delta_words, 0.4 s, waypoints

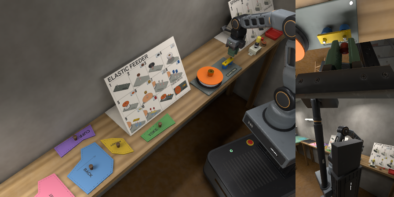R 462 1003 1208, 0 100 -1, 72 0 69, 17. Base. Camera 1906, 0 75 66, 100 0 0

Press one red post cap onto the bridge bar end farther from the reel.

R down 11 tipaway 0 close 17 B499500501
